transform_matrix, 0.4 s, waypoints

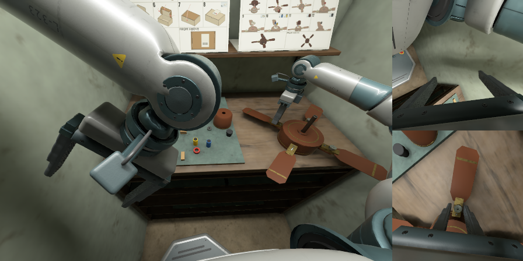R 575 -516 72, -1 0 -100, 61 -79 0, 38. L 276 147 290, 2 71 -70, 30 67 68, 128. Base. Camera 133 -18 556, 67 -13 -73, -19 -98 0
right matrix: 0.791 0.612 -0.005 0.575 0.612 -0.791 0.001 -0.516 -0.003 -0.004 -1.000 0.072; gripper: 0.038
left matrix: -0.955 0.296 0.020 0.276 0.222 0.667 0.711 0.147 0.197 0.684 -0.703 0.290; gripper: 0.128
base: 0.000 0.000 0.000

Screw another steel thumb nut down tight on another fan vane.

right matrix: -0.164 0.986 -0.005 0.575 0.986 0.164 -0.003 -0.517 -0.002 -0.005 -1.000 0.072
left matrix: -0.955 0.296 0.020 0.276 0.221 0.667 0.711 0.147 0.197 0.684 -0.703 0.290
